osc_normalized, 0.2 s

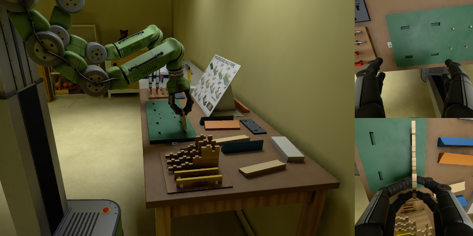R 561 -3 896, 16 3 -99, 97 15 17, 2, tips 18 -8 146, 18 10 146, -18 10 146, -18 -8 146. L 422 360 927, 0 0 -100, 1 -100 0, 126, tips 18 74 147, 18 -74 147, -18 -74 147, -18 74 147. Base. Camera 523 -980 1259, 2 93 -37, 100 -2 0

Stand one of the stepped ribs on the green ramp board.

[-0.003, 0.000, -0.036, 0.005, -0.005, 0.007, 1.00, 0.000, 0.000, 0.000, 0.000, 0.000, 0.000, 0.000, 0.000, 0.000, 0.000, 0.000, 0.000, 0.000, 0.000, 0.000, 0.000, 0.000, 0.000, -1.00, 0.000, 0.000, 0.000, 0.000, 0.000, 0.000, 0.000, 0.000, 0.000, 0.000, 0.000, 0.000, 0.000, 0.000, 0.000]
